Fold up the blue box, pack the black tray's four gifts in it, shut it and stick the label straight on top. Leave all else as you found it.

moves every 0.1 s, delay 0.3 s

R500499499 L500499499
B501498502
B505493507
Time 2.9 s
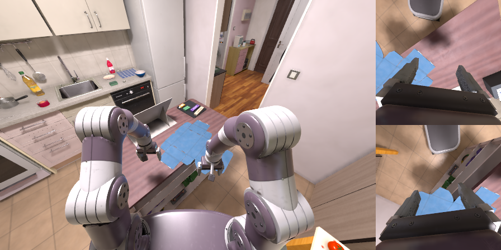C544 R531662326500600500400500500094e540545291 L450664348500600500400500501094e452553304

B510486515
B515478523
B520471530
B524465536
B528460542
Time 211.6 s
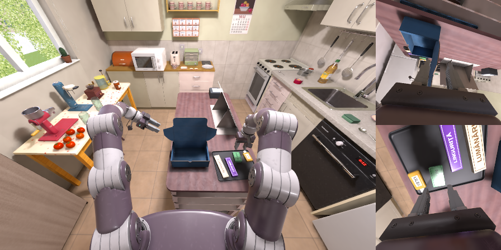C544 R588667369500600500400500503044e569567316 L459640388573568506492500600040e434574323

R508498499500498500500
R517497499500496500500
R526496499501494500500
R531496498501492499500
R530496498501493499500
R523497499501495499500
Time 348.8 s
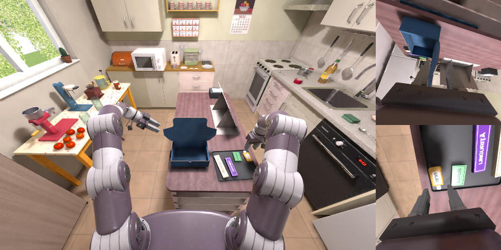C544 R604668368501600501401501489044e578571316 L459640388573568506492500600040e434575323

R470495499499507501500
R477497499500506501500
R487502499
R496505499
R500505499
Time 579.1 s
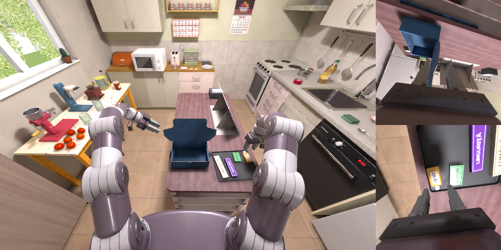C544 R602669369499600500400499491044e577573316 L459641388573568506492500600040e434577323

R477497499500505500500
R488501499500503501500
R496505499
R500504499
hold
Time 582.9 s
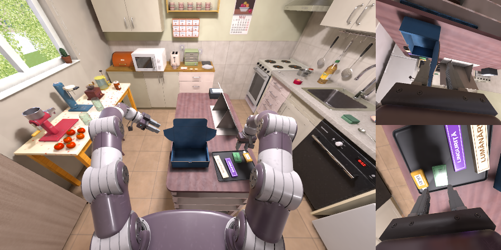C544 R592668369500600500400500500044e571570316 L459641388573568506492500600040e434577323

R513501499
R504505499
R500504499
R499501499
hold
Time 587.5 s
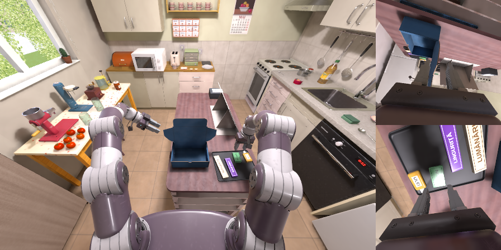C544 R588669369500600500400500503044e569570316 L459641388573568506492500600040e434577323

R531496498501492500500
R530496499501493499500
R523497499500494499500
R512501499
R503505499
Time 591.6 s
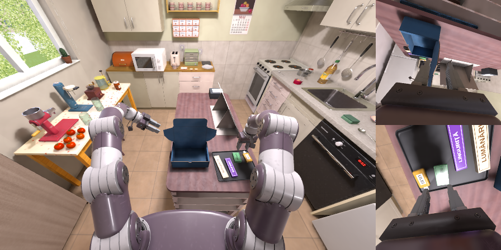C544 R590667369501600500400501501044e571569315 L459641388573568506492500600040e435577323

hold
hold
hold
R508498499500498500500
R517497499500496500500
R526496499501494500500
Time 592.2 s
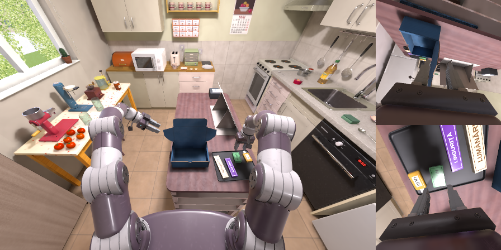C544 R588669369500600499400500503044e569570316 L459641388573568506492500600040e434577323

R531495499501492500500
R529495498500493500500
R523497498500495499500
R512502499500497499500
R503505499
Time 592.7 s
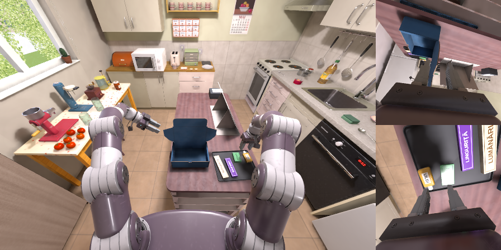C544 R598667369499600500400499494044e575571316 L459641388573568506492500600040e434577323

R500504499
hold
hold
hold
R491498499500502500500
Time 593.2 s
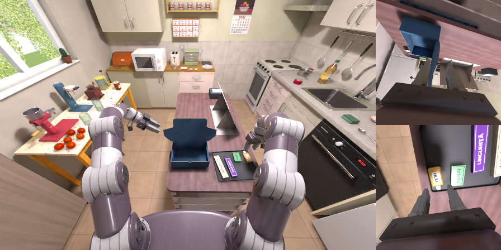C544 R604669368500600499401500489044e578573316 L459641388573568506492500600040e434577323

R482497499500504500500
R474496499500506500500
R469495499500508500500
R471495500500507500500
R477497499500505501500
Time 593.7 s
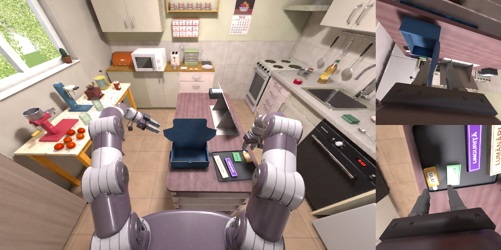C544 R599668369500600500400500493044e576572316 L459641388573568506492500600040e434577323

R488502499500503501500
R496505499
R500504499
hold
hold
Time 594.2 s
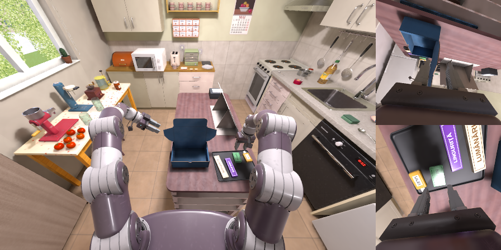C544 R588668369500600500400500503044e569569316 L459641388573568506492500600040e435577323

hold
R508499499500498500500
R517498499501496500500
R526496499501494499500
R531495499501492499500
R529496499501493499500
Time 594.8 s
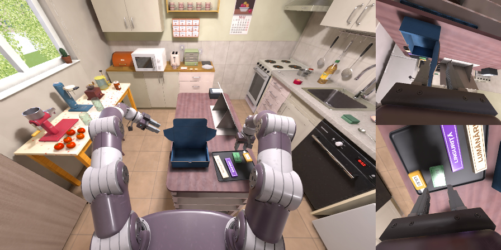C544 R589669369500600500400500502044e570570316 L459641388573568506492500600040e434577323

R522497499501494499500
R512502499
R503505499
R500504499
hold
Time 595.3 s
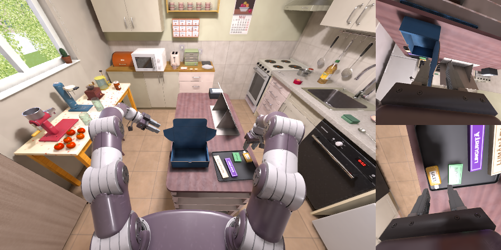C544 R603667369501600501401501490044e577572315 L459641388573568506492500600040e434577323

hold
R499499499
R498499499
R491498499500502500500
R483497499500504501500
R474496499499506501500
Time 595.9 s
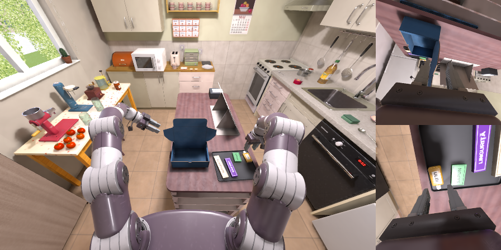C544 R604669369501600501401501489044e577573316 L459641388573568506492500600040e434577323

R469495499499508501500
R471495499499507500500
R477496498499505500500
R487501498500503501500
R496505499
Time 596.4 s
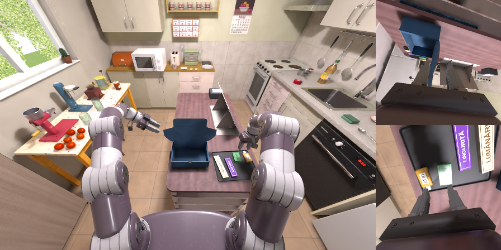C544 R592668369500600500400500499044e572570316 L459641388573568506492500600040e434577323

R500505499
hold
hold
hold
R508497499500498500500
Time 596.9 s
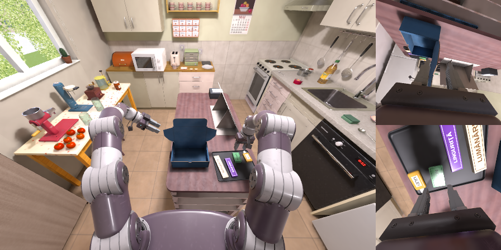C544 R588669369500600500400500503044e569570316 L459641388573568506492500600040e434577323

R518496499500496500500
R527496499500494500500
R531496499500493500500
R529496498500493500500
R523497498500494499500
R512501499
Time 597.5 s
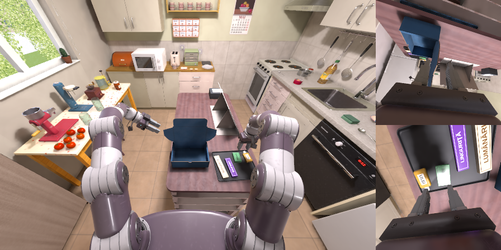C544 R595668369500600500400500497044e573571316 L459641388573568506492500600040e434577323

R503505499
R500504499
hold
hold
R491498499500502500500
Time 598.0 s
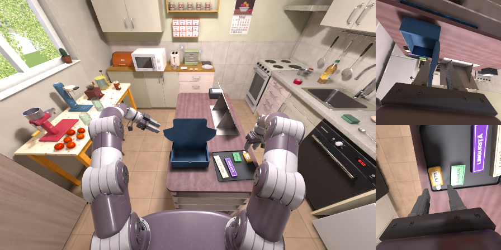C544 R604668368500600499401500489044e578573316 L459641388573568506492500600040e434577323

R482497499500504500500
R474496499500506500500
R469495499500507500500
R471495499500507500500
R477497499500505501500
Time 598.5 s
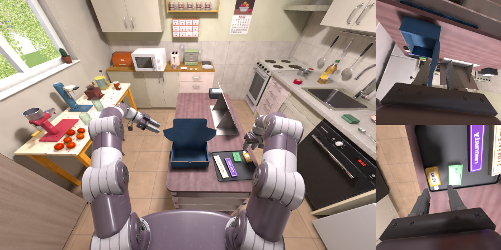C544 R600668369500600500400500492044e576572316 L459641388573568506492500600040e434577323

R488502499500503501500
R496506499
hold
hold
hold
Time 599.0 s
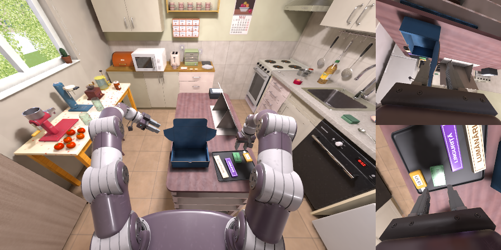C544 R588667369500600500400500502044e569569316 L459641388573568506492500600040e435577323

R508498499500498500500
R517497499500496500500
R526497498500494500500
R530496498500492500500
R528496499501493500500
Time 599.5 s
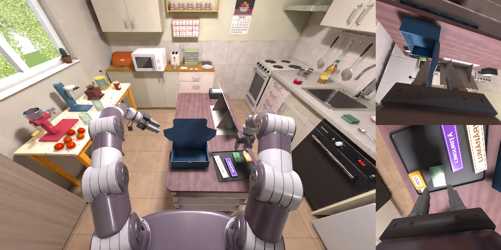C544 R589668369500600500400500501044e570570316 L459641388573568506492500600040e435577323

R522497499501495500500
R512501499500497499500
R504505499
R500504499
R499501499
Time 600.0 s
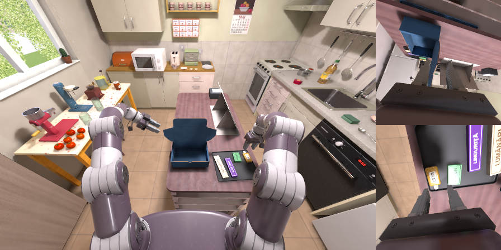C544 R603667369499600500400499490044e577572315 L459641388573568506492500600040e434577323

hold
hold
R492498499500502500500
R483496499500504500500
R473495499500506500500
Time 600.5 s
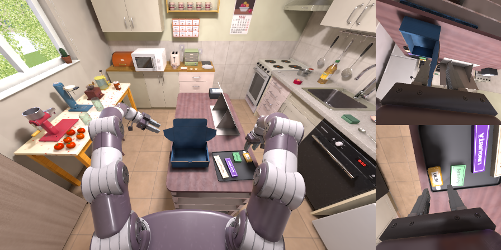C544 R604669368500600500401500489044e578573316 L459641388573568506492500600040e434577323

R469495499500508500500
R471495499500507500500
R477497499500506501500
R487502499
R496505499
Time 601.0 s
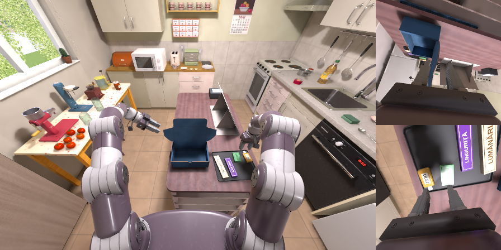C544 R594668369501600500400501498044e572570316 L459641388573568506492500600040e434577323

R500504499
R501501499
hold
hold
R508498499500498500500
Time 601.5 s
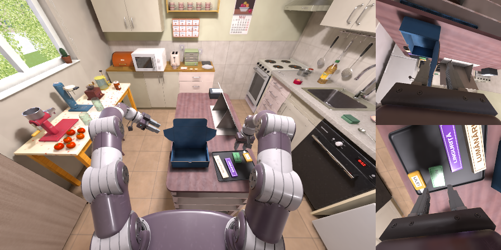C544 R588669369500600500400500503044e569570316 L459641388573568506492500600040e434577323

R517497499501496499500
R527497499501494499500
R531496499501492500500
R529496499501493500500
R523497499501494499500
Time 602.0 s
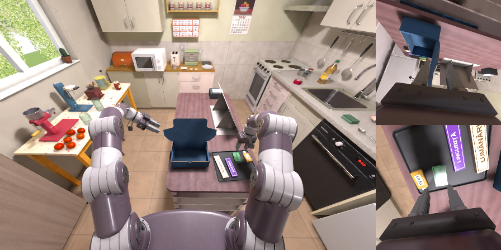C544 R591668369500600500400500500044e571570316 L459641388573568506492500600040e434577323

R513502498
R504505499
hold
R499501499
hold
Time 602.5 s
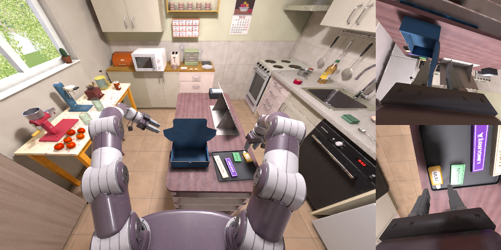C544 R604668369500600501401500489044e577572315 L459641388573568506492500600040e434577323

hold
R491498499500502500500
R482497499500504500500
R473495499499506500500
R468494499499508501500
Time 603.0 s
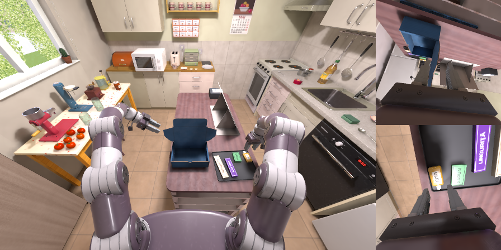C544 R604669369501600501401501489044e578573316 L459641388573568506492500600040e434577323

R470495499499507501500
R477497498499505501500
R488502499500503501500
R496505499
R500504499
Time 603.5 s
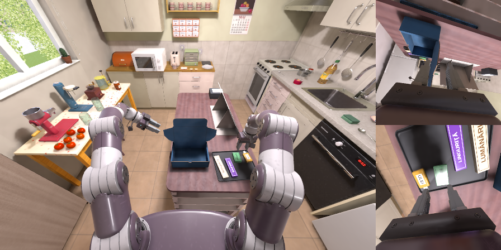C544 R590667369500600500400500501044e571569315 L459641388573568506492500600040e435577323

R500501499
hold
hold
R508498499500498500500
R518497499500496500500
R527496498500494500500
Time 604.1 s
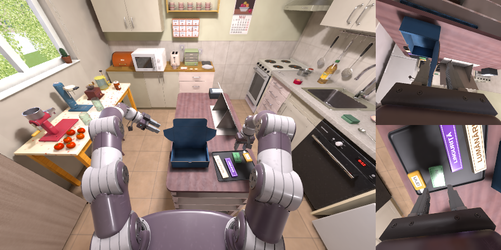C544 R588669369500600500400500503044e569570316 L459641388573568506492500600040e434577323

R531496498500492500500
R529496499500493499500
R523497499500494499500
R512501499
R503505499
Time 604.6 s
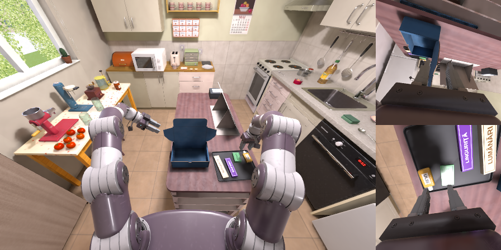C544 R598668368499600500400499494044e575571316 L459641388573568506492500600040e434577323

R500504499
hold
hold
R491498499501502500500
R482497499501504500500
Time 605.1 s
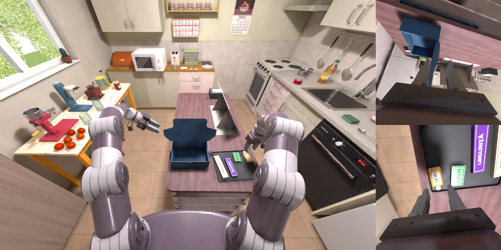C544 R604669368500600499401500489044e578574316 L459641388573568506492500600040e434577323

R474496499500506500500
R469495499500508500500
R471495499500508500500
R478497499500506501500
R488502499
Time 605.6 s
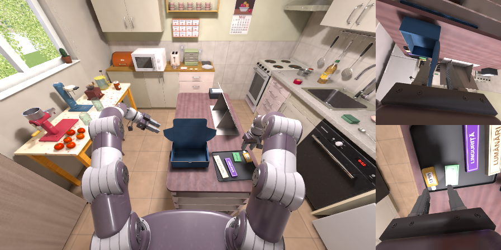C544 R598668369500600500400500494044e574571316 L459641388573568506492500600040e434577323

R496506499
hold
R500501499500500500500
R500499499
hold
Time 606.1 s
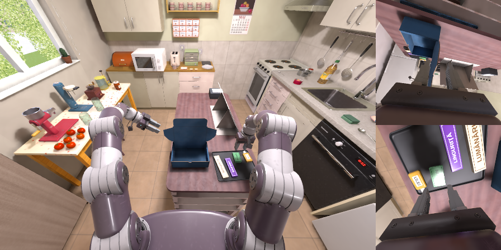C544 R588668369500600500400500503044e569569316 L459641388573568506492500600040e434577323

R502498499
R508498499500498500500
R516497499500496500500
R525496499500494500500
R531496499500492500500
R529496498500493500500
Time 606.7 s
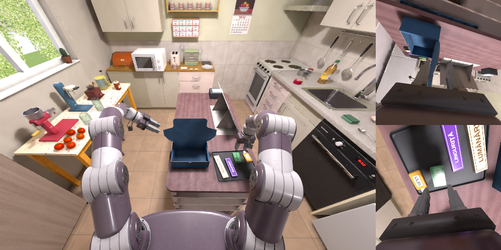C544 R589669369500600500400500502044e570570316 L459641388573568506492500600040e434577323

R523497498500495499500
R512501499500497499500
R503505499
R500504499
hold
